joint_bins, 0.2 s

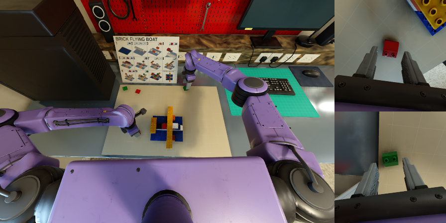R joints 80 16 81 48 64 90 83, 640 -150 60, 0 0 -100, -97 -23 0, 48. L joints 82 61 69 138 -88 -89 -131, 308 175 61, 0 0 -100, -85 -53 0, 48. Torso joints 838. Base. Head -1 63. Camera 113 -1 683, 45 -1 -89, -2 -100 0

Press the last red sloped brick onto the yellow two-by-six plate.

128 128 128 128 128 128 128 130 124 126 126 124 121 132 125 130 128 128 128 128 128 128
